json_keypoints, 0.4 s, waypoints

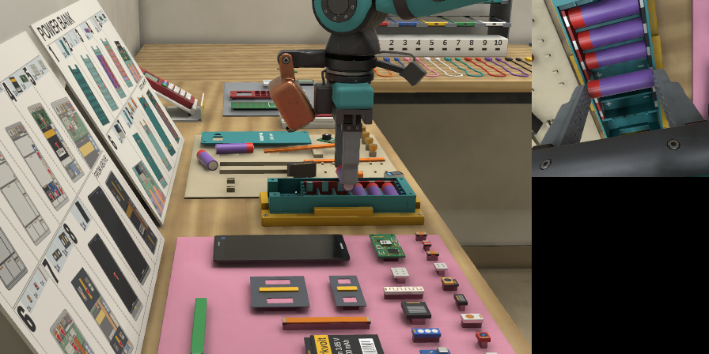R 693 -205 888, 0 0 -100, -23 97 0, 64. Camera 606 818 1208, 18 -93 -31, -98 -19 1
{"arm": {"points": [692.6, -205.0, 1008.1, 702.3, -245.6, 888.1, 682.7, -164.1, 888.2]}}

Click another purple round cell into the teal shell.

{"arm": {"points": [693.1, -205.3, 992.5, 701.6, -241.2, 872.4, 684.4, -169.1, 872.5]}}
